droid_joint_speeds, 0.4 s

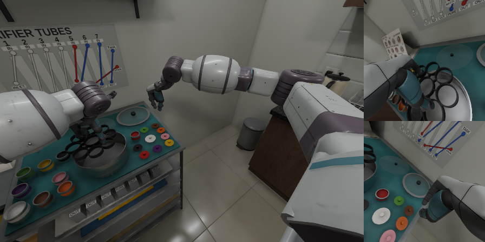R joints 102 66 -76 101 67 -59 30, 785 -372 1002, 0 1 -100, 99 15 0, 4, tips 21 41 153, 24 76 155, 8 54 93. L joints 113 19 -92 97 53 -103 113, 768 -32 986, 1 0 -100, -77 -63 -1, 58, tips 22 -5 154, 22 -111 155, 9 -56 79. Torso joints 451. Base. Camera 196 -55 1420, 60 -50 -62, -64 -77 0

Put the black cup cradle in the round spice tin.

[0.00, 0.00, 0.00, 0.00, 0.00, 0.00, 0.00, 0.96, 0.000, 0.000, 0.000, 0.000, 0.000, 0.000, 0.000, 0.000, 0.000, 0.09, -0.04, -0.16, 0.06, 0.11, 0.06, 0.17, 0.64, 0.000, 0.000, 0.000, 0.000, 0.000, 0.000, 0.000, 0.000, 0.000, -0.002, 0.000, 0.000, 0.000]
